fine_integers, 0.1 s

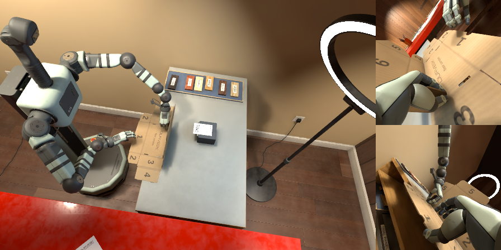R 408 -27 889, 52 37 -77, 64 44 64, 45, tips 13 11 104, 18 68 105, 3 70 105, -11 69 102. L 586 98 873, 2 -2 -100, -11 99 -2, 0, tips 13 -31 103, 18 -41 104, 4 -41 104, -10 -44 102. Base. Camera 756 -631 2179, -1 50 -86, 99 14 7
40752,-2667,88866,12526,23936,8660,4464,1259,1142,10444,1792,6752,10530,317,6981,10530,-1052,6922,10206,58633,9824,87341,-1782,31213,-358,0,1294,-3050,10349,1771,-4092,10353,421,-4146,10404,-1049,-4355,10167,0,0,0

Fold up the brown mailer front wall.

41106,-2646,88428,12547,23958,8636,4336,1278,1164,10442,1794,6773,10527,320,6860,10531,-1053,6848,10206,58522,9977,85699,-1765,31350,-342,0,1448,-4850,9653,1695,-3467,10056,381,-3565,10181,-1033,-4231,10124,-1,4,3
